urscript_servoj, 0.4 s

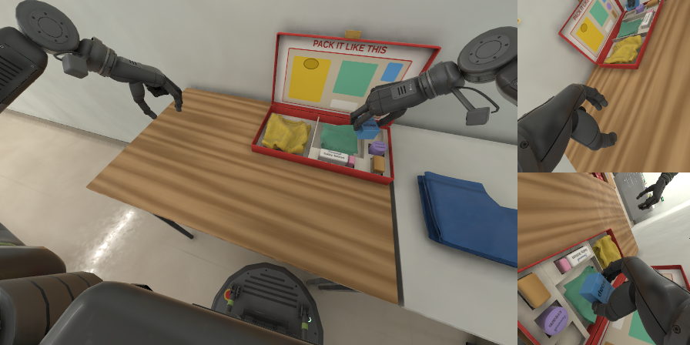R joints 103 44 -88 77 122 -67 -80, 593 -177 114, 31 6 -95, -20 98 0, 40, tips 15 20 124, 24 74 125, 7 75 125, -10 43 56, -22 41 51. L joints 109 79 -84 96 110 -73 -27, 484 384 164, 0 0 -100, -71 71 0, 53, tips 15 -13 125, 23 -81 126, 6 -81 125, -10 -40 66, -21 -39 60. Torso joints 188. Base. Camera 146 20 458, 53 16 -83, 24 -97 -4
servoj([1.7943, 0.7727, -1.5358, 1.3504, 2.1281, -1.1725, -1.3891]) # right
rq_move(150) # right
set_thumb([0.015, 0.020, 0.124]) # right
set_index([0.024, 0.074, 0.125]) # right
set_middle([0.007, 0.075, 0.125]) # right
set_ring([-0.010, 0.043, 0.056]) # right
set_little([-0.022, 0.041, 0.051]) # right
servoj([1.9029, 1.3719, -1.4590, 1.6837, 1.9218, -1.2673, -0.4659]) # left
rq_move(115) # left
set_thumb([0.015, -0.013, 0.125]) # left
set_index([0.023, -0.081, 0.126]) # left
set_middle([0.006, -0.081, 0.125]) # left
set_ring([-0.010, -0.040, 0.066]) # left
set_little([-0.021, -0.039, 0.060]) # left
set_torso([0.188])
set_base([0.000, 0.000, 0.0000])

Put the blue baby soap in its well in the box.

servoj([1.7839, 0.7738, -1.5609, 1.1978, 2.0986, -1.1178, -1.3468]) # right
rq_move(188) # right
set_thumb([0.016, 0.029, 0.123]) # right
set_index([0.023, 0.068, 0.124]) # right
set_middle([0.006, 0.070, 0.124]) # right
set_little([-0.021, 0.041, 0.051]) # right
set_thumb([0.015, -0.014, 0.124]) # left
set_index([0.023, -0.080, 0.126]) # left
set_little([-0.021, -0.038, 0.060]) # left
